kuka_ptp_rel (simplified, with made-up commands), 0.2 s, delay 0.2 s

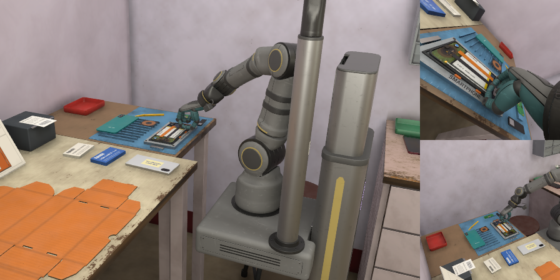R joints 15 -17 -27 136 40 30 -67, 362 -171 13, 12 2 -99, 99 -11 11, 0, tips 15 34 90, 16 43 91, 6 37 57. Torso joints 340. Base. Camera -214 1134 581, 32 -86 -39, -93 -36 3

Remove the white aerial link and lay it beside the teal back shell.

PTP_REL {A1 0.26, A2 -0.31, A3 0.21, A4 0.00, A5 -0.45, A6 0.22, A7 0.43}
